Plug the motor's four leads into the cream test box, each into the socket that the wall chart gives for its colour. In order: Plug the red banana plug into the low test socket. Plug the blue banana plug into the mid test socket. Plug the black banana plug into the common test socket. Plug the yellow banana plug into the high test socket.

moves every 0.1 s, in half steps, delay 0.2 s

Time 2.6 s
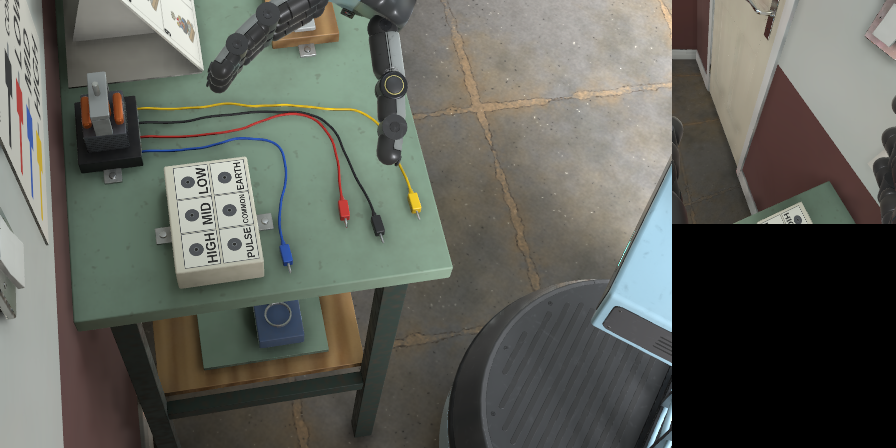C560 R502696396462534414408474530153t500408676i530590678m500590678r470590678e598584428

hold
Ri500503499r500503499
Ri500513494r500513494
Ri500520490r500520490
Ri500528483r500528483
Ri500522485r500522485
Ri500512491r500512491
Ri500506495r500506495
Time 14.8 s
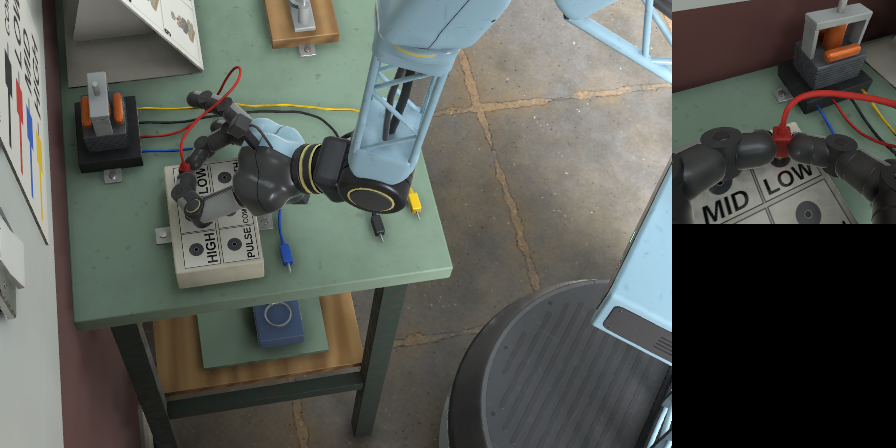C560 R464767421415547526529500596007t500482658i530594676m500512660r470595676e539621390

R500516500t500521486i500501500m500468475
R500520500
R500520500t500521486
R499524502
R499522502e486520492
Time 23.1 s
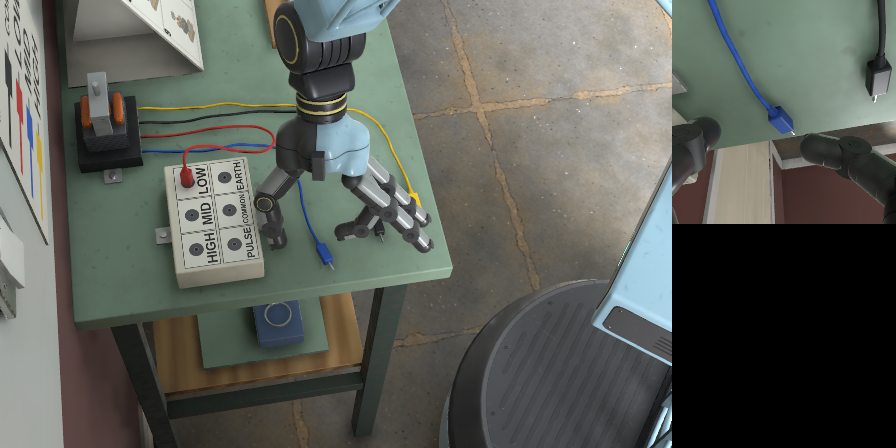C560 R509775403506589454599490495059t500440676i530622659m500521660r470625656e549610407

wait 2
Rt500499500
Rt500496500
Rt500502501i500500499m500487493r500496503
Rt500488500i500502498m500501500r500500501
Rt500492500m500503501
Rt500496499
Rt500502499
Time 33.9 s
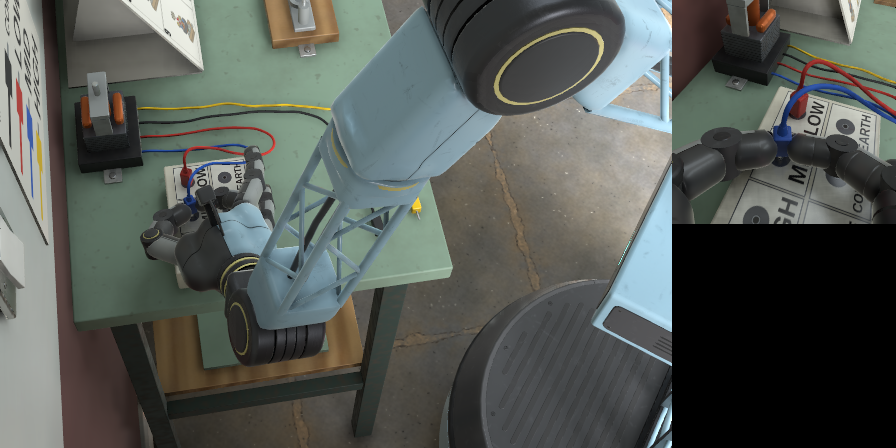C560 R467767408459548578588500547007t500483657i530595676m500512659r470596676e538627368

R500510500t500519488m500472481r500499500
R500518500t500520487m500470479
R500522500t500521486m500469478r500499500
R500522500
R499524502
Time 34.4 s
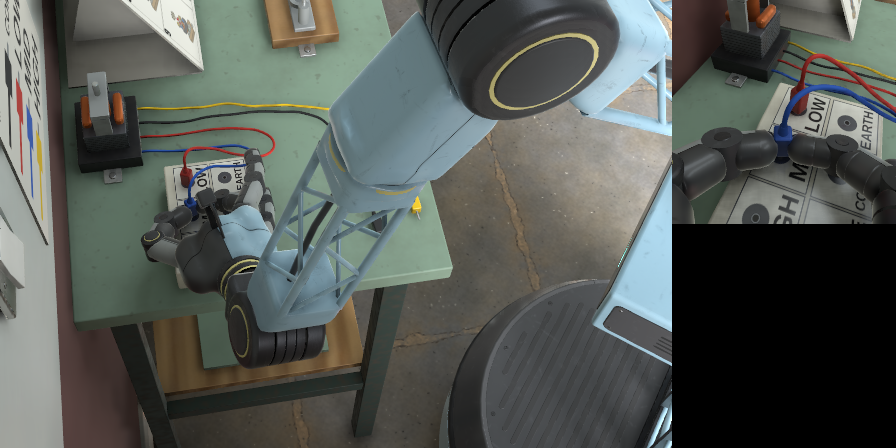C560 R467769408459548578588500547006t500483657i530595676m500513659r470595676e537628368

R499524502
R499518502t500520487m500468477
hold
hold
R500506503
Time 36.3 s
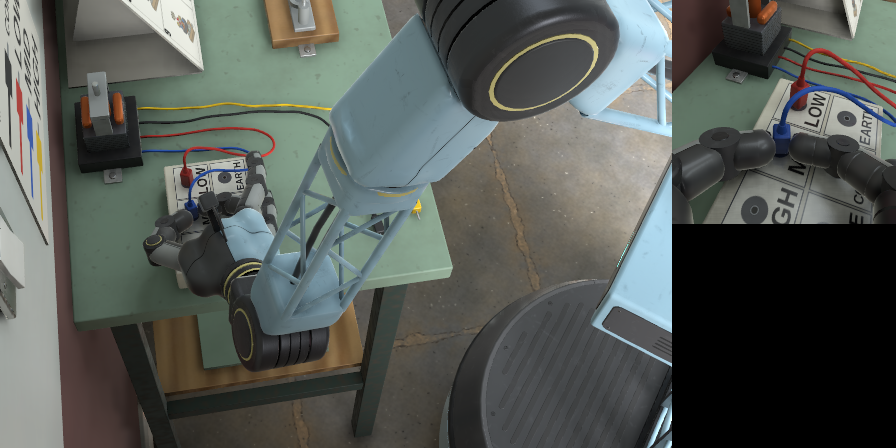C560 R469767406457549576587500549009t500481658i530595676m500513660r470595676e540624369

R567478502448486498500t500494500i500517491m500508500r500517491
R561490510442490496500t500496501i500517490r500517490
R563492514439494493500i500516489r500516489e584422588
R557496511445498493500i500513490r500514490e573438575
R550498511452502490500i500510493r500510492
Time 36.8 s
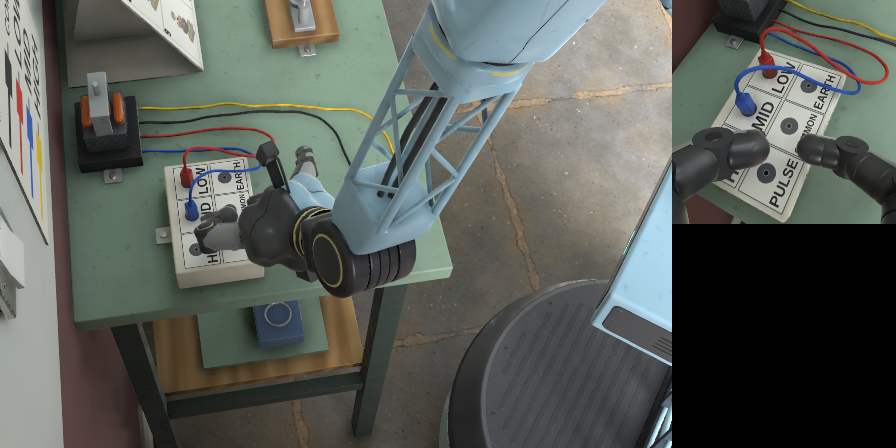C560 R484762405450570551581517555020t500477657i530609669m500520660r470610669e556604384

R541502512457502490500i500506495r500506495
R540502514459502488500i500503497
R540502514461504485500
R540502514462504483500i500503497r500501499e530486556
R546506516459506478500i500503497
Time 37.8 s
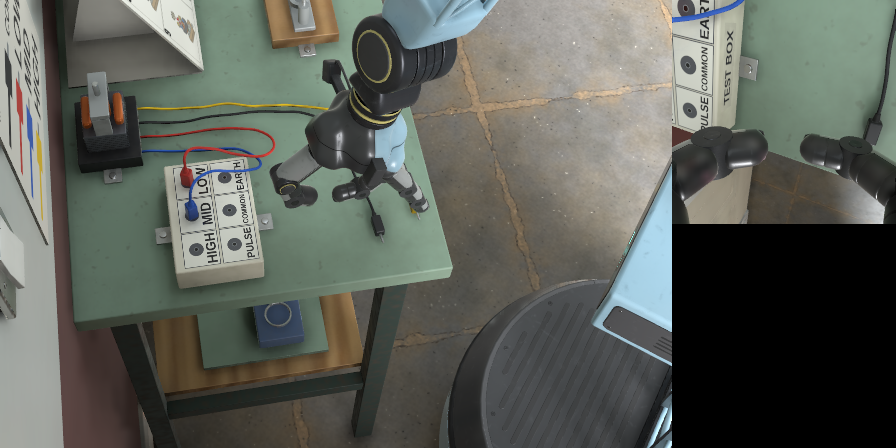C560 R510763410476596487592527529022t500476658i530618663m500522660r470624657e575592413

R552524525470496451500
R546530523478496457500
R530526516487498472500
R513516505
R503504502
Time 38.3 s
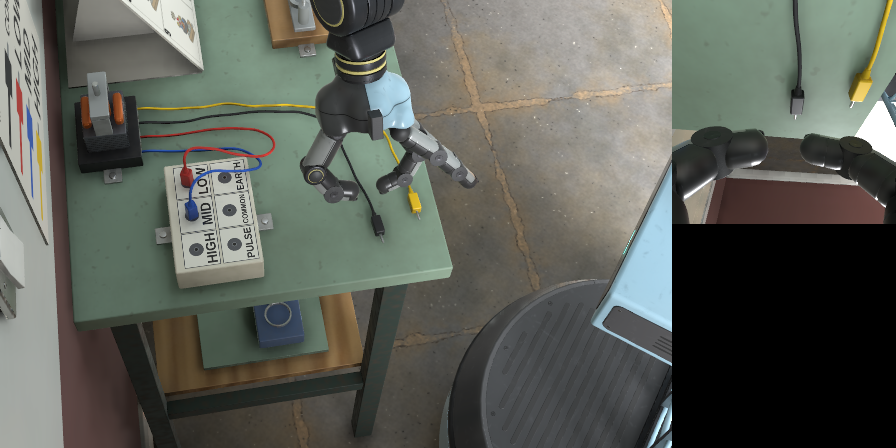C560 R525769415516590459597494525022t500476658i530619662m500522660r470625657e558604419

hold
hold
R502522494501498498500e487514507
R505542487
R506556482
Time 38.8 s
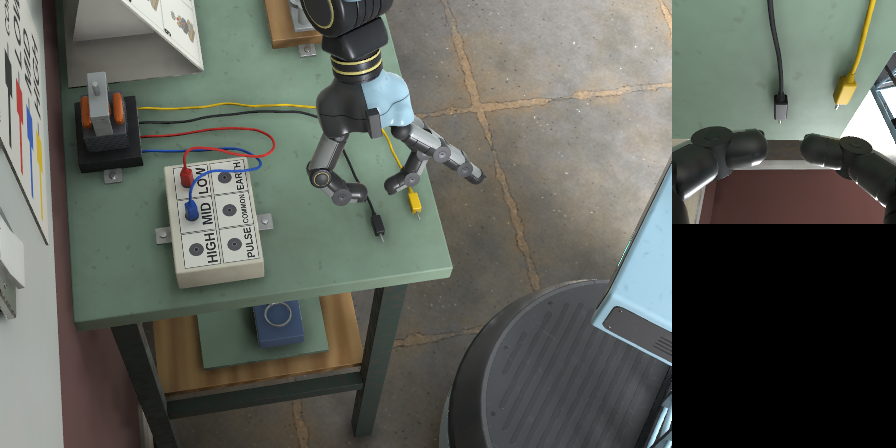C560 R525770416519589458596492526022t500476658i530619662m500522660r470625657e557605420

R506550482
R507538488500500500500
R503524492
R502510497
hold
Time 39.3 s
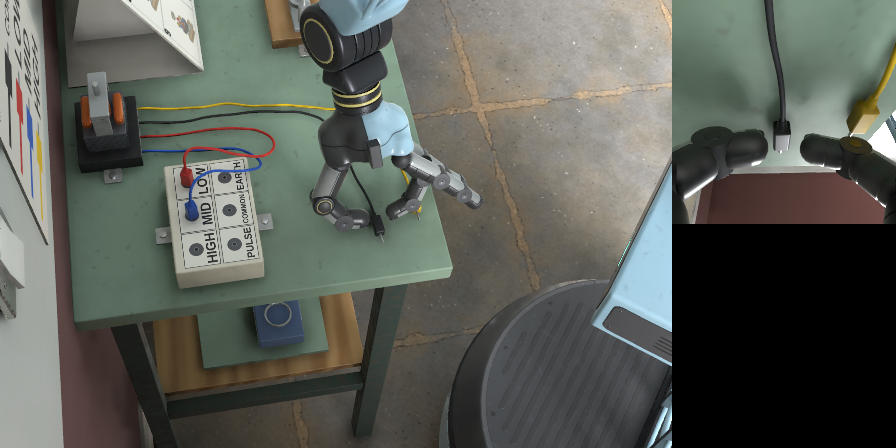C560 R527782412520589459596491527022t500476658i530619662m500522660r470625657e550612422

Rt500499500
hold
Rt500499501
Rt500503501m500497501
R501500498t500504501m500495501
Rm500495500
Rt500504500m500494499
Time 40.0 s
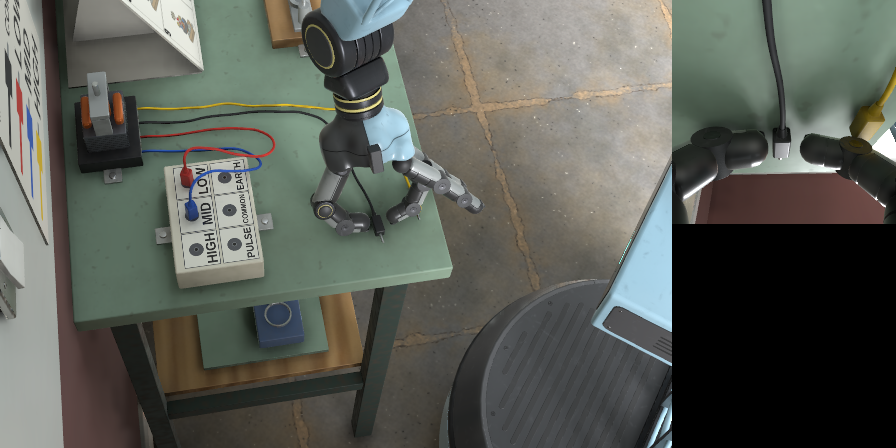C560 R527782412520589459596491526021t500477657i530619662m500521660r470625657e550612422

R501500498t500503500m500494499
Rt500503500m500495500
Rt500501499i500505495m500497498
Rt500506496i500502498m500488493r500494505
Rt500511493i500498501m500481487r500493506
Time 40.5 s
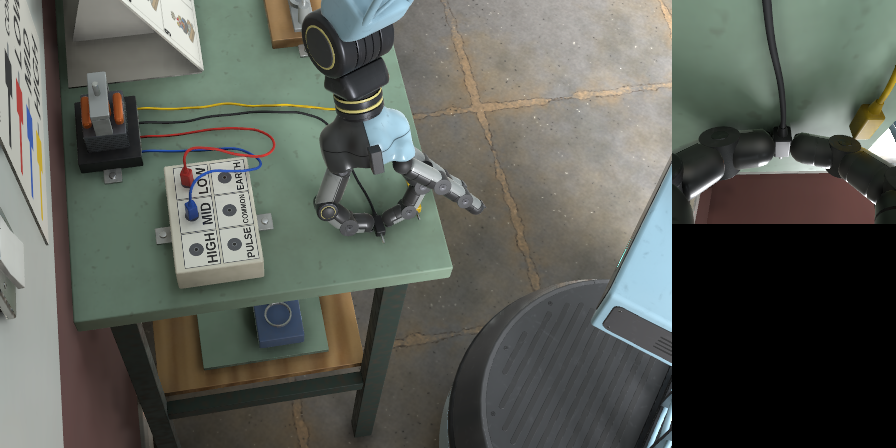C560 R527782411520589459596491526010t500481658i530619662m500514661r470625657e550612422

Rt500508495i500494504m500487492r500492506
Rt500504498i500494505m500492496r500492506
R500496500i500497502r500492506
R497480500502500504500i500499500r500492505
R496460499504500511500r500492505
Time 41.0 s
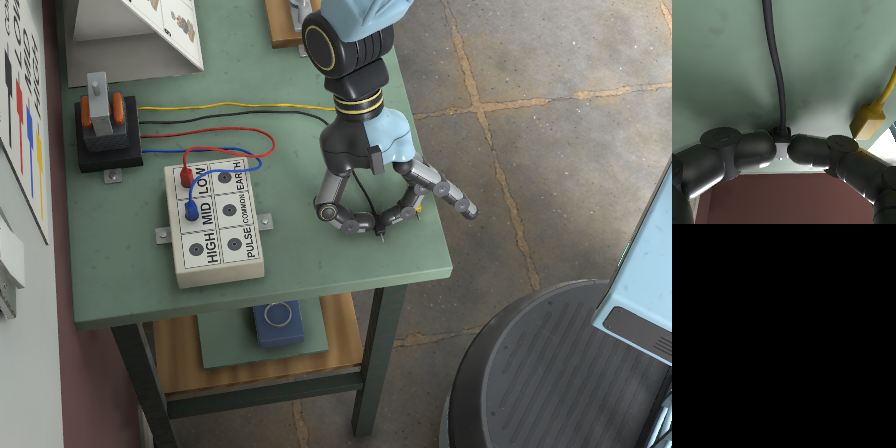C560 R527782411520589459596491527008t500482657i530609670m500513659r470615665e550612422

R486442499513500525500t500507497i500496502m500490495r500492505e567434469
R478436498522500537500i500493504r500492505e589420461
R468438495531498545500i500492504r500492505
R464448495536494545500i500493503r500492504
R457456497540492544500t500508496i500495502m500488494
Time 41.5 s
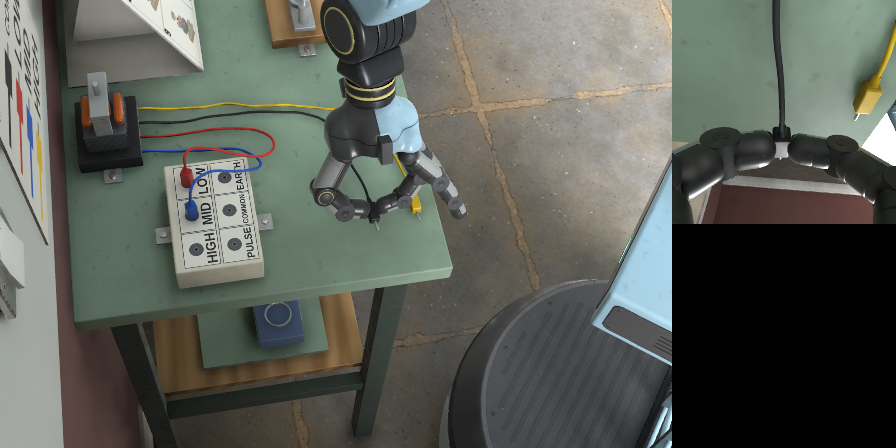C560 R523770411502595469596507526008t500482657i530604672m500513659r470603672e567597415

R454464497542492540500t500509495i500495502m500485492r500496502
R451468497547490537500t500511494m500483490
R450474496550490534500t500512494m500481489
R445478493549490531500t500513492m500479487r500499500e487504449
R442484493552490528500t500514492m500478487e465516450
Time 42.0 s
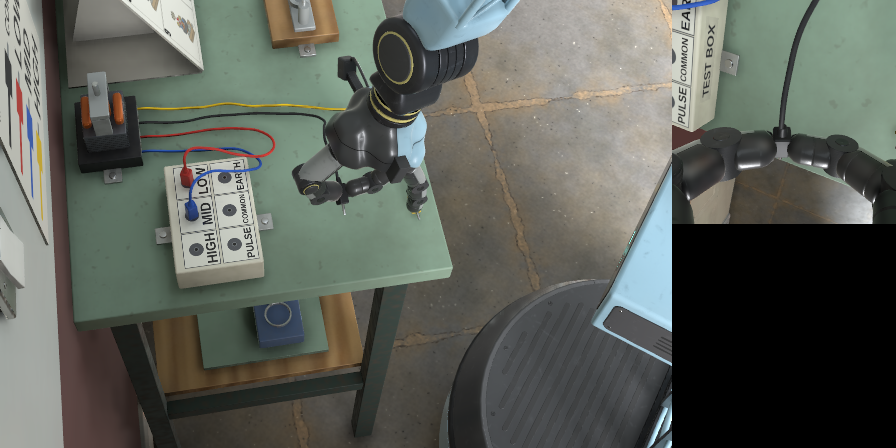C560 R511761411468595502587528541007t500483657i530595676m500513659r470596676e579589406

R438488495556492523500e446530445
R437494494558496520500e429542435
R435498492559500518500e413558430
R435502492559506516500e402572421
R435510492557512511500e401586412
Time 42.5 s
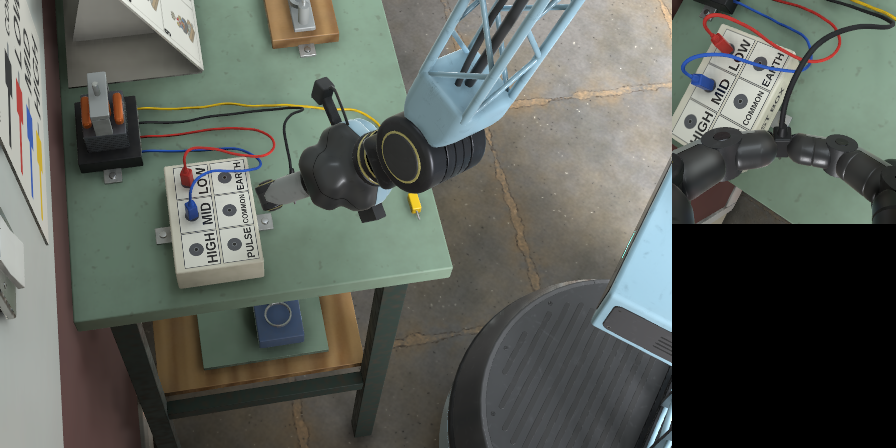C560 R497757411450579535578524558006t500483657i530595676m500512659r470595676e570593395

R438516492553520506500
R445524493543522503500
R457534494530520501500
R473532499517512501500
R487518500
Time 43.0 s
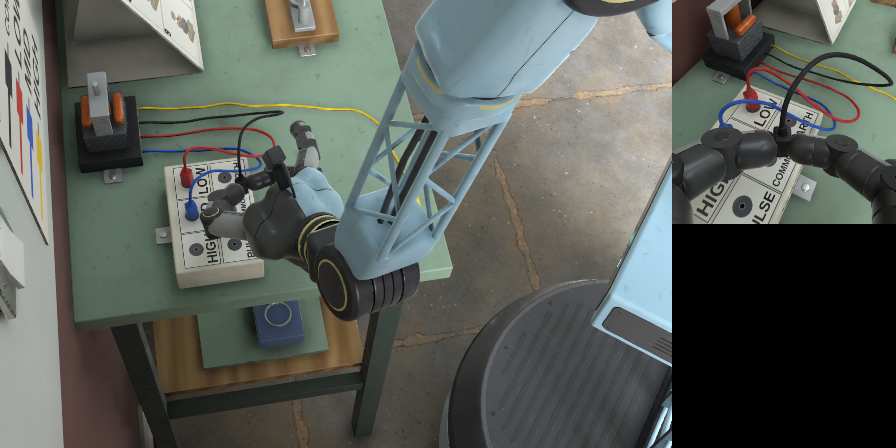C560 R482758410451551571583503555006t500483657i530595676m500512659r470595676e549613376

Rt500512493i500499501m500481488r500499500
Rt500509495i500497502m500486492r500497501
Rt500506497i500496502m500490495
Ri500498501r500499501
R500502500i500500499r500501500
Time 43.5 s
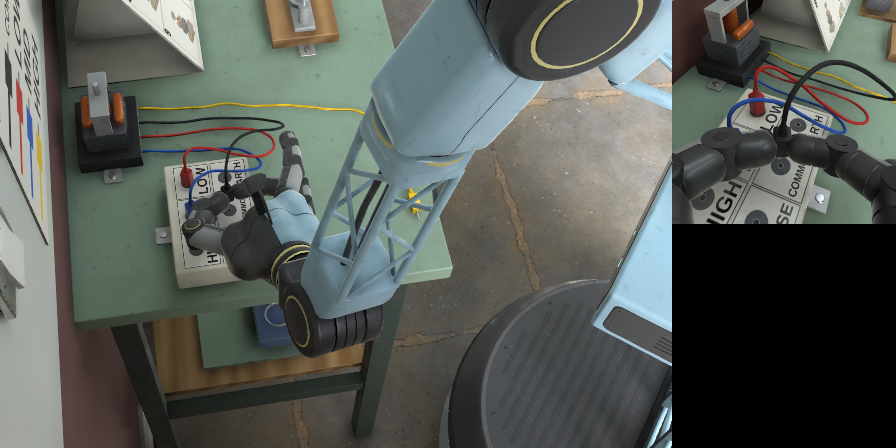C560 R479762410455545577586499551007t500483657i530594677m500512659r470593676e542621371

R502510501496500499500i500502499
R502518504492500497500
R502520504
R502518501
R500514497
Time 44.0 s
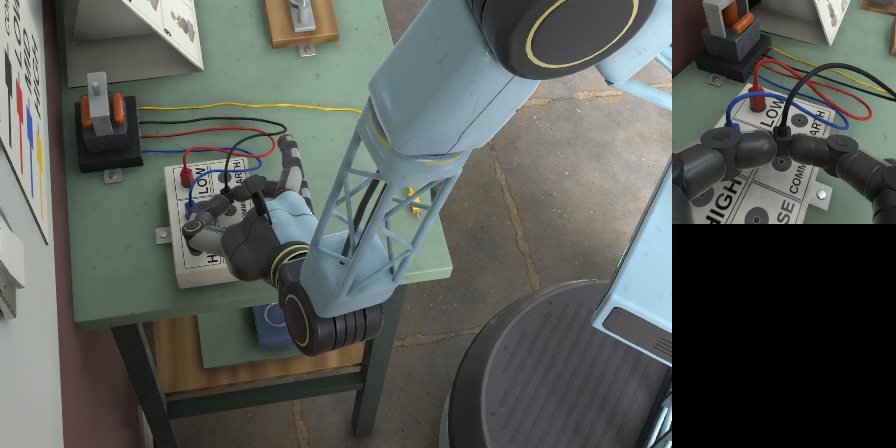C560 R479765411455548576586500551007t500482657i530594677m500513660r470593677e541621373

R500510500
hold
R500504500t500507496m500489494r500501499
Rt500508495m500486492
Rt500510494m500484491
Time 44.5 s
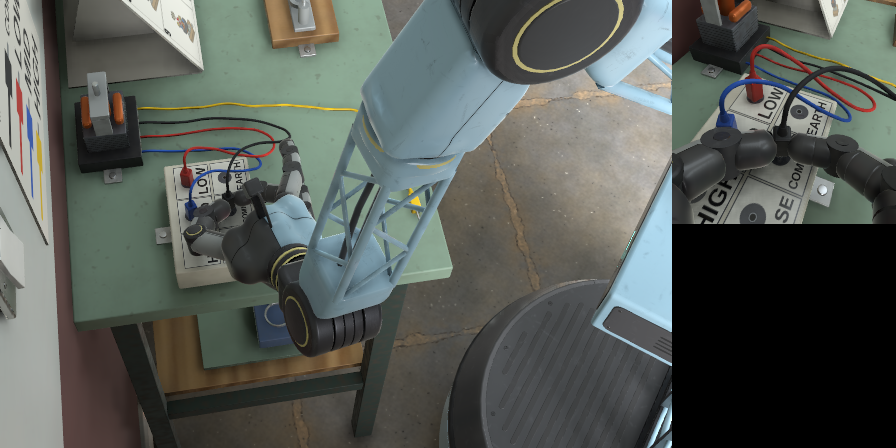C560 R479767410455548575586500551007t500483657i530594677m500513660r470593677e540623372

Rt500512493m500481489
R499506502t500517489i500502499m500473481r500502500
R499514502t500520487i500501499m500470478r500501500
R500518500t500521487m500469478
R500518500
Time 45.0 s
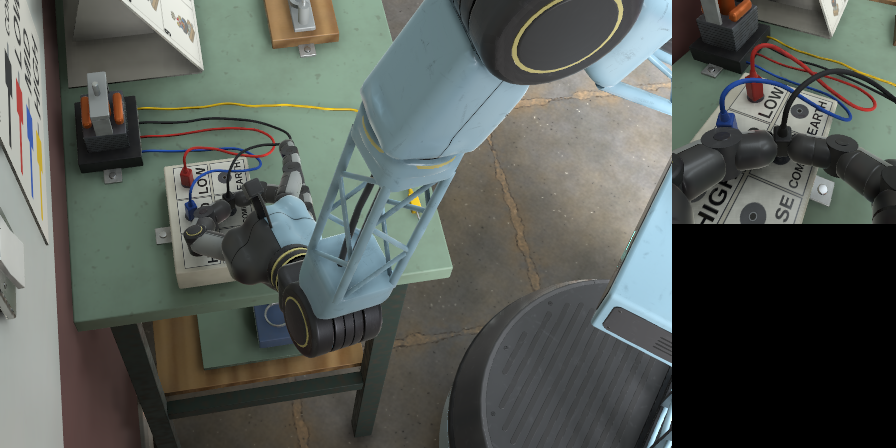C560 R479768410455548575586500551006t500483657i530595676m500512659r470595676e539624372

R500520500
R499524502i500500501m500468477
hold
hold
R499508502
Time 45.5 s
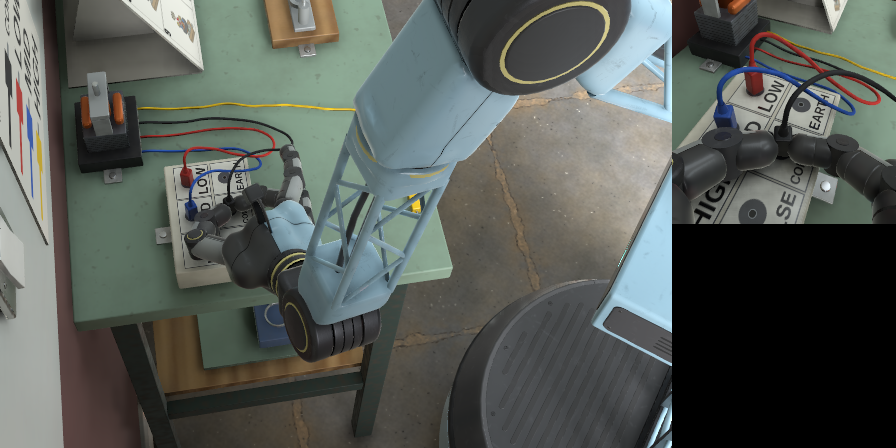C560 R479770410455548576586500551006t500483657i530596676m500513659r470595676e538625372

R500498500
R499496502
hold
hold
hold
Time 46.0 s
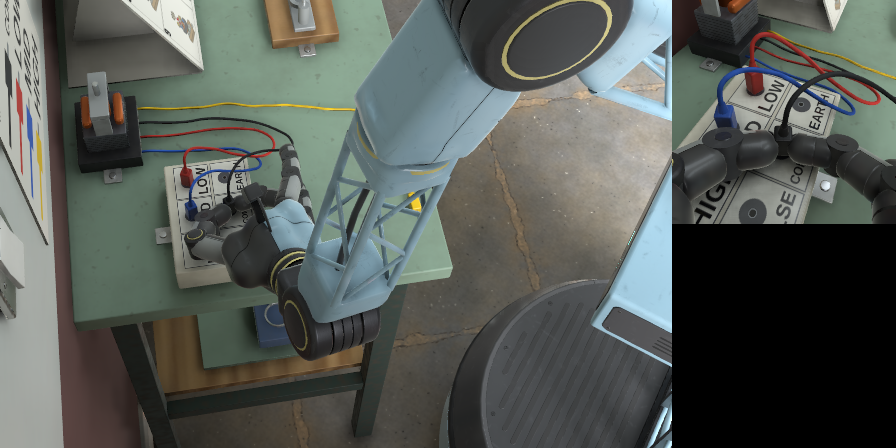C560 R479770410456549575586500551006t500484657i530595677m500513660r470595676e539625372

R499500502t500511494m500482490
R502500501t500500499m500499500
R506492495t500499500m500500501
R517482488498496499500m500501500
R542466485490490497500t500500499
R567458489475488496500t500499499i500502499m500502499r500502499
R576466503460488496500t500496500i500508496m500506500r500508496
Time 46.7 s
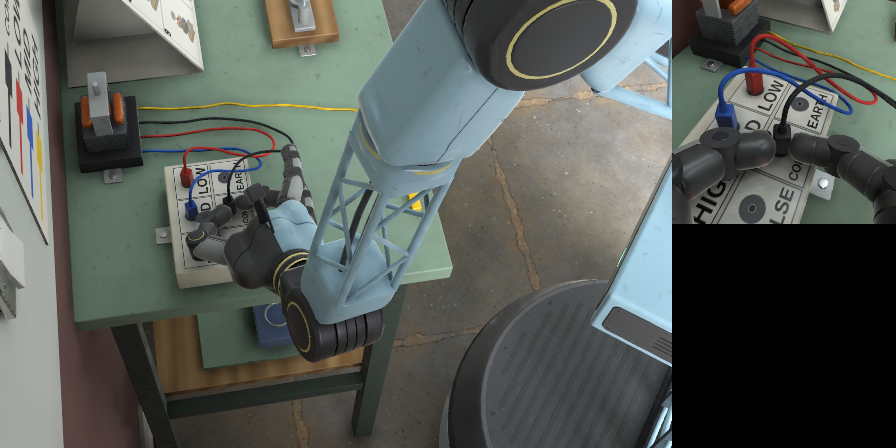C560 R481767408454549574585500553009t500481658i530595677m500514660r470595676e543620373

R570478511450492496500t500494500i500517491m500508500r500518490
R563490516447496494500t500495501i500521487r500520488
R559492516445500493500i500518487r500518488e585428576
R555496517449502491500i500511491r500513490e577442567
R549498518453504489500i500509492
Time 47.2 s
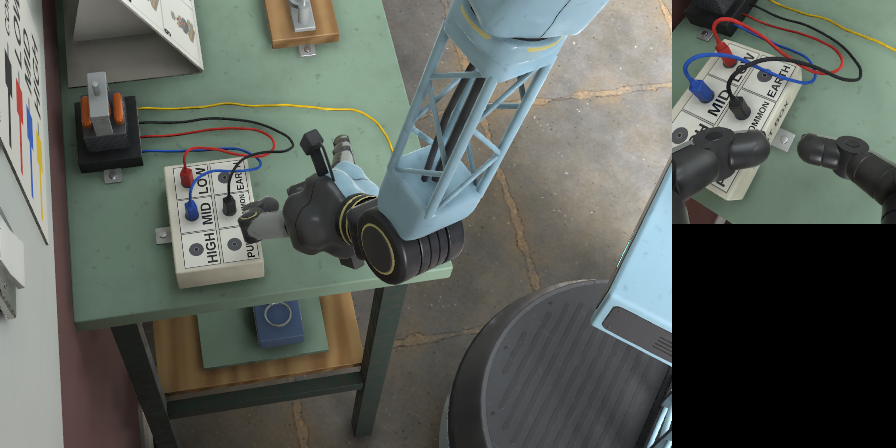C560 R498762409452573548581517556021t500477657i530614666m500521660r470613666e563598391

R545500520459504488500r500505496
R544500522460506486500i500507494
R545502520460508484500r500501499
R545504520458508482500e538484558
R552506525456510478500
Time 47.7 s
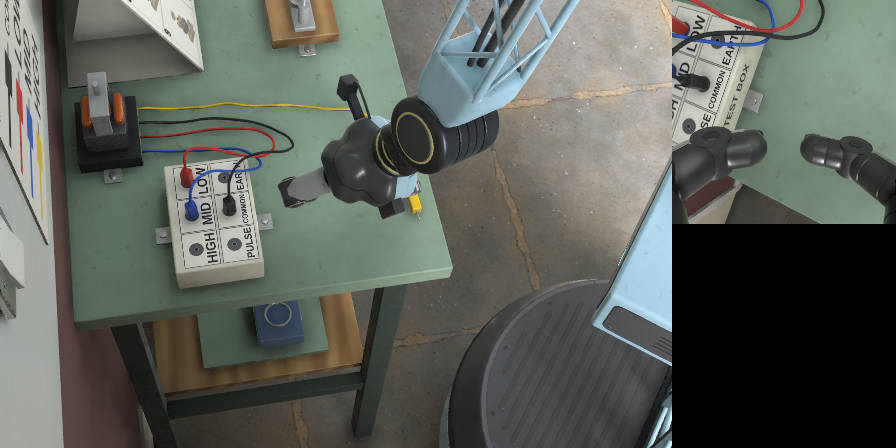C560 R510762413461590519586528543023t500476658i530621661m500522660r470625657e577590407

R558508530452510470500r500503497
R559510531451510465500i500501499e495508539
R559512531454508459500e472520536
R559518531457504454500r500505496e449534536
R555520533461500452500
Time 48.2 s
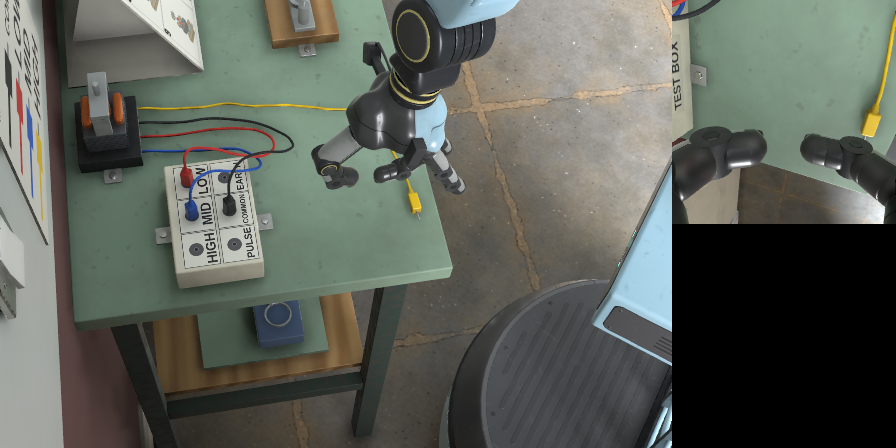C560 R524763418483597485595520526023t500476658i530624658m500522660r470621660e579590418

R549526531469498455500r500503497
R543530526476500463500
R528524517484500478500i500502498
R511512509493500489500
Rr500499501
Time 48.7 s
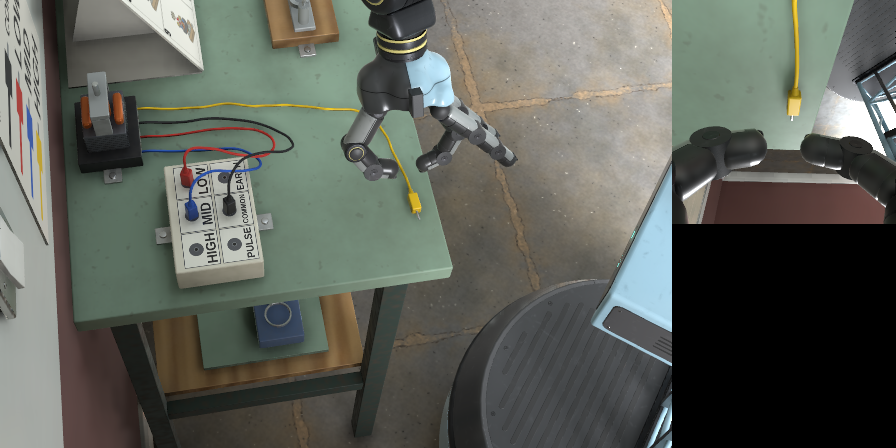C560 R537769425516590459597492522023t500476658i530623658m500522660r470625656e564602428

hold
R500500500
R502506497
R504526488
R505546484
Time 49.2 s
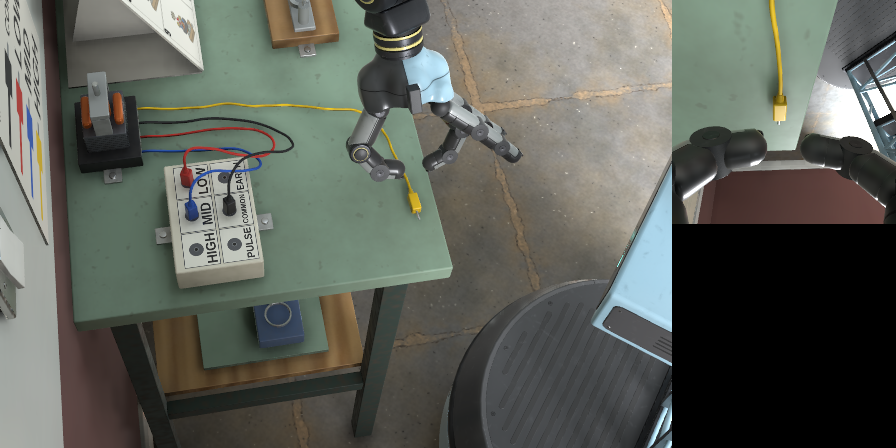C560 R538770425519589458597490523023t500476658i530623659m500522660r470624657e563602428

R506554482
R508548483
R507532488
R502518494500500503500
hold
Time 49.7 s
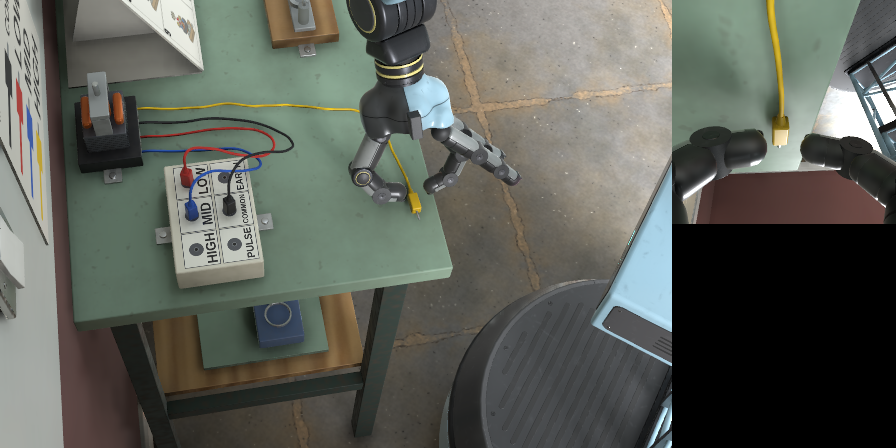C560 R540781421519589458597490523023t500476658i530623659m500522660r470624657e555609431

hold
R501502498
hold
Ri500502498m500499500
R500500500t500504500m500496500
R502500501m500495500
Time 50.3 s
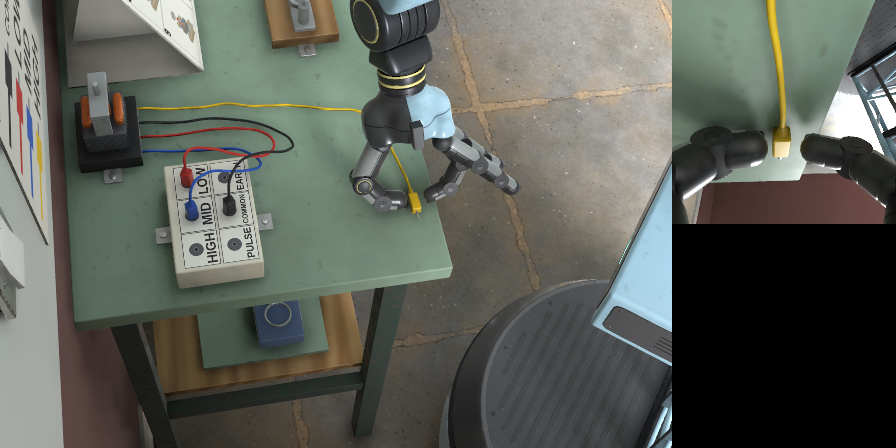C560 R540782421518589458597492523023t500476657i530623659m500522660r470624657e556610432

Rm500495500
R502500501t500503500m500495500
Rt500503500m500495500
Rt500503500m500495500
Rt500499500m500499499
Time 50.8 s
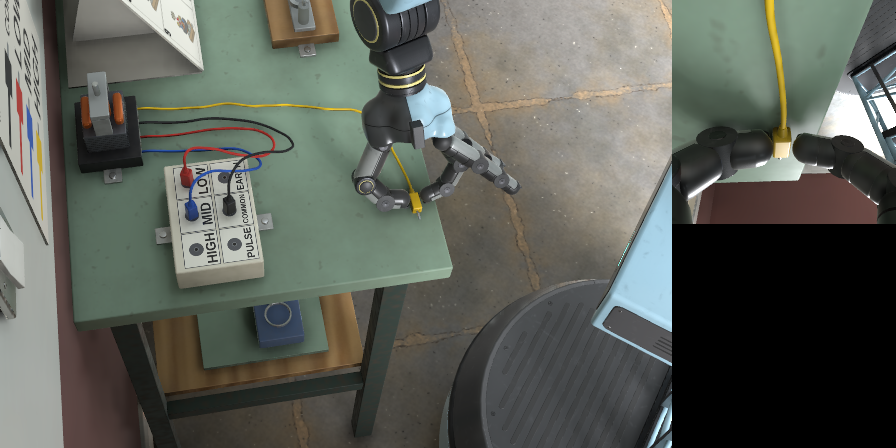C560 R540782421518589458597491523011t500481658i530622659m500515660r470624657e556610432

Rt500504497i500500499m500491495r500496503
Rt500509495i500497503m500484490r500493506
Rt500512493i500493505m500481488r500492506
Ri500493505r500492506
R497494500502500501500t500513493i500492506m500481489r500492506
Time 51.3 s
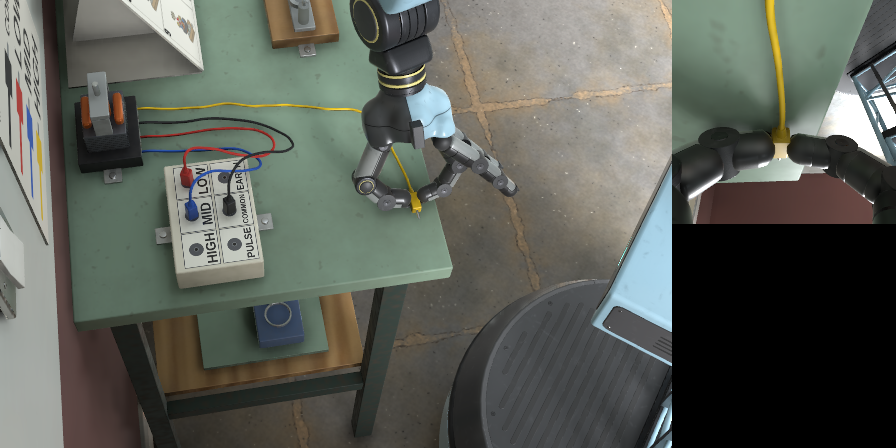C560 R540782421518589458597491523007t500482657i530619662m500512659r470620661e555610432

R491480498507500508500t500513494i500492505r500492505
R481466492515498519500i500492505r500492505
R464458485525494532500i500494504r500492505
R452458480534490541500i500493504r500492505
R443460476538488542500t500512493m500479488r500492505
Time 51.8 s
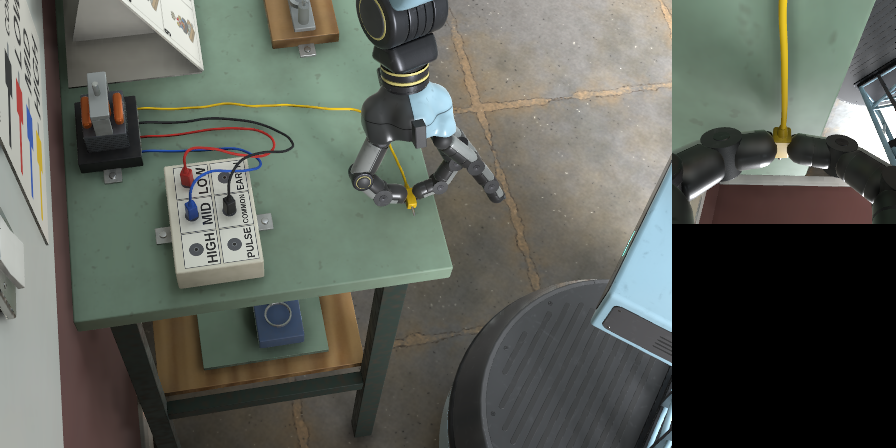C560 R536777420507594467597501524007t500483657i530606671m500512659r470607670e563602427

R441464474542486540500t500513492i500497501m500478486r500492504
R435466472544484537500i500497501
R435470472543484533500i500497501
R438474475537486527500i500495502r500497501
R448478479533488523500e494496437
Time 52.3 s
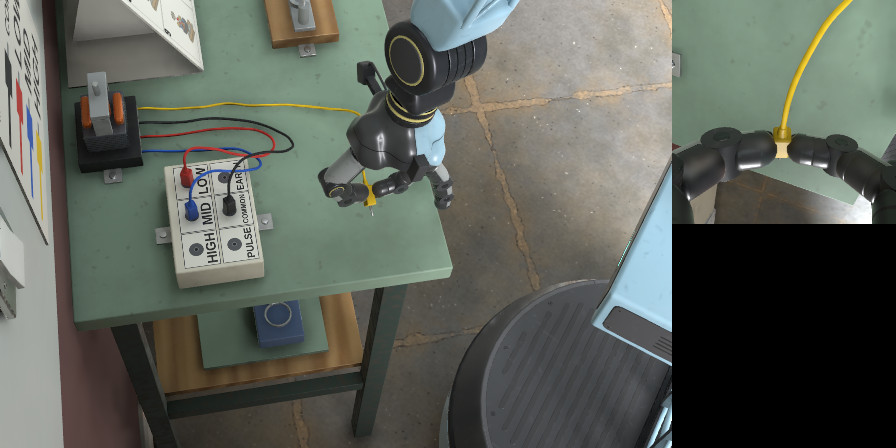C560 R520768414477597500589522541007t500483657i530599674m500512659r470596676e574592412

R446480478534490521500e489502446
R437478474542488525500e477512452
R423478468549488525500e459524455
R413476465552492525500e441536459
R411480464554498522500e429550442
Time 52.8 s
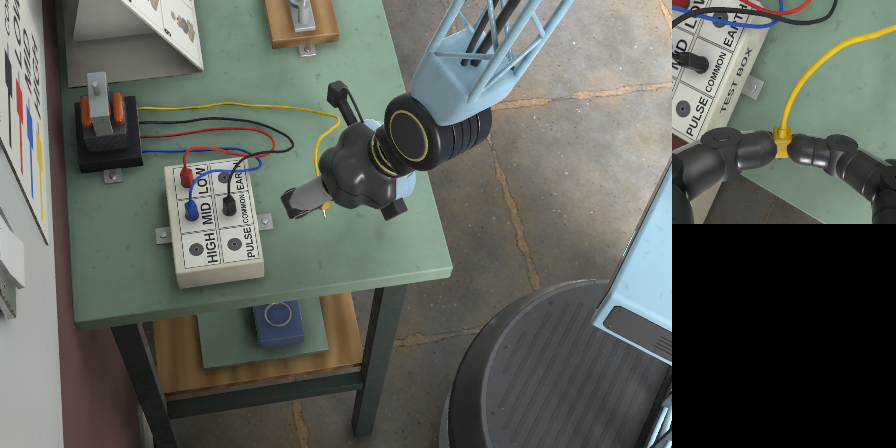C560 R504762408456586526578522558007t500483657i530596676m500512659r470594676e570593398

R410484463554504519500
R410488460552510518500
R410492463549520515500
R416500465545528510500
R427516466536528505500
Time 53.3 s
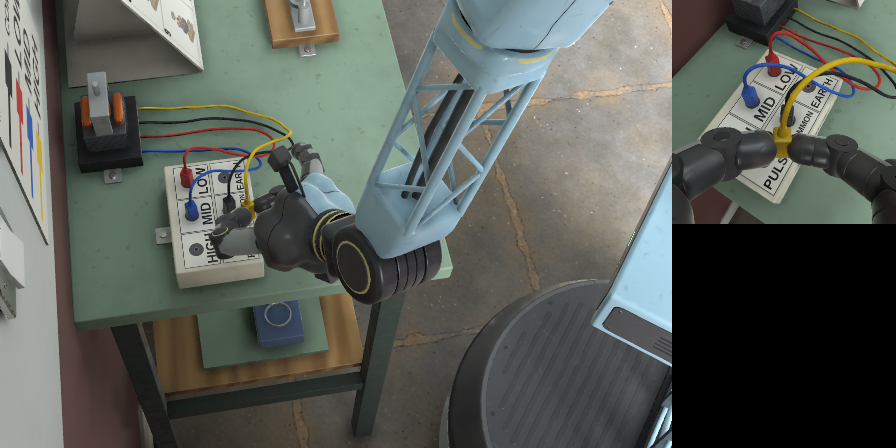C560 R481757400447559561579508560007t500483657i530596676m500512659r470594676e553608379

R444532474523522503500
R464532487510514503500
R484518495
hold
hold
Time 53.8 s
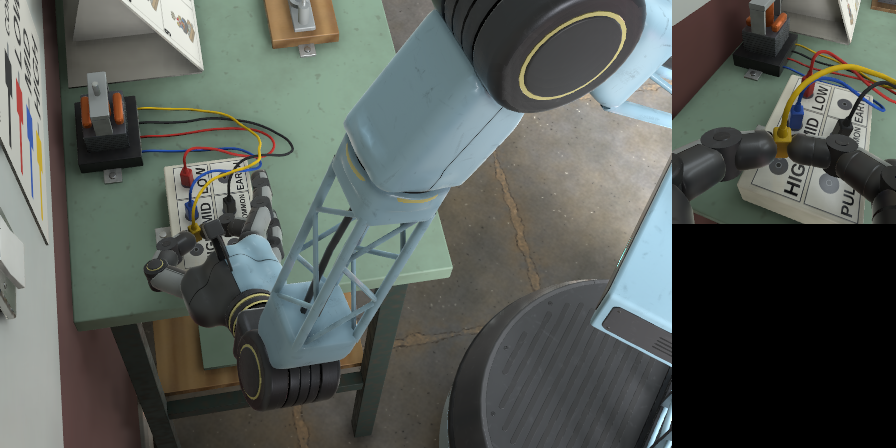C560 R469762395458545579588500547007t500483657i530596676m500512659r470594676e539626367

hold
R499510504497500498500
R498518506495500496500
R498522506
R500518500
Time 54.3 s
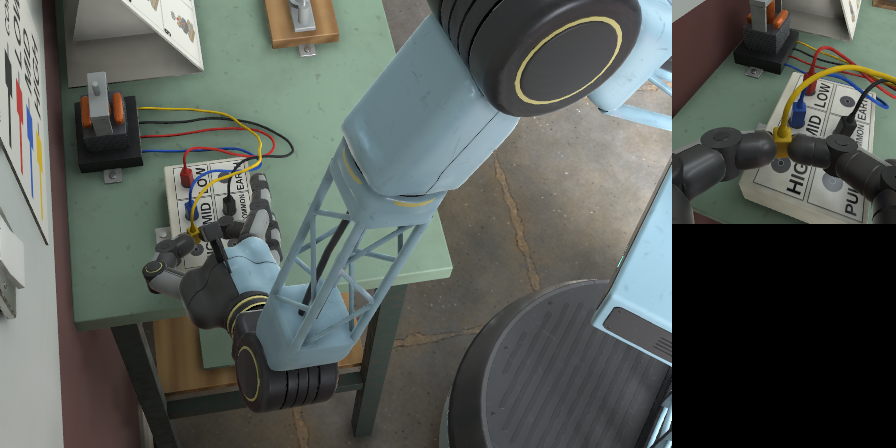C560 R469764396459547578588500547007t500483657i530596676m500512659r470594676e539626368

R503514500
R502512501498500499500
hold
hold
hold
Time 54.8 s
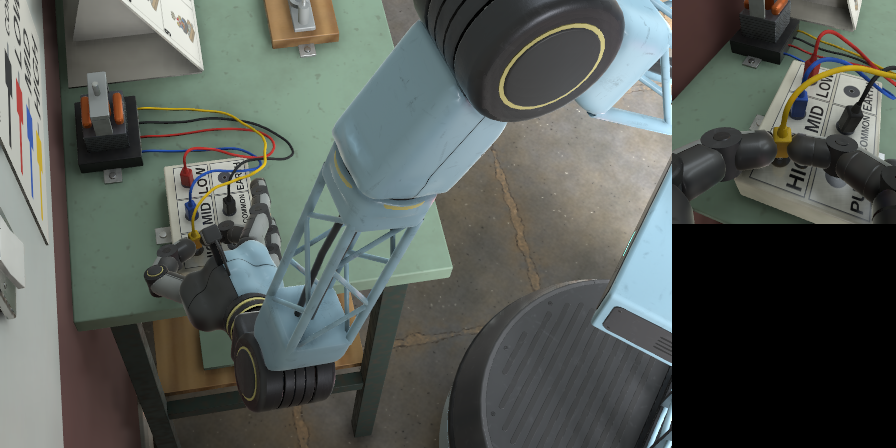C560 R469767396459548578588499547007t500483657i530596676m500512659r470594676e537628368

R500510500t500518488m500471480r500501500
R500516500t500519488m500470479
R500520500t500521487m500469478
R500520500i500499500r500499500
R499522502
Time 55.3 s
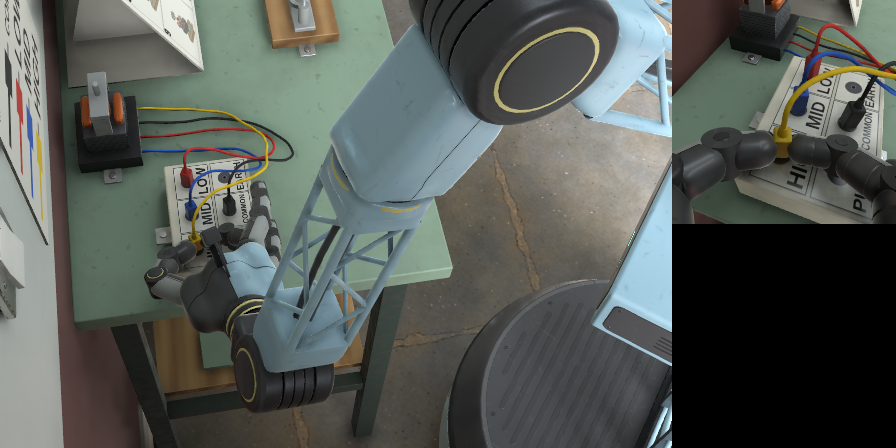C560 R469769396459548577588500547006t500483657i530596676m500513659r470595676e536629368

R499518502
R499518502m500468477
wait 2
R499506502
R500498503
R500496503
